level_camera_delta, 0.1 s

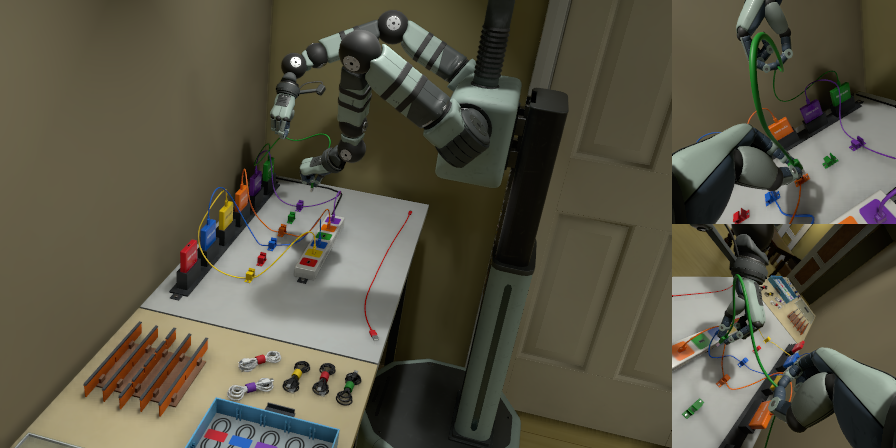R -78 687 1795, 1 100 0, -25 1 -97, 0, tips 15 33 91, 16 44 92, 6 38 53, -9 36 47. L 10 776 1713, 2 91 41, 98 7 -19, 0, tips 13 -31 105, 14 -46 106, 5 -37 54, -9 -36 48. Base. Camera 945, 4 46 89, 100 -10 0

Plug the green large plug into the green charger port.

R499503496t501508496i501493496m500500500r500500500 L504509494t502491497i500509497m500500500r500500500 B500500500
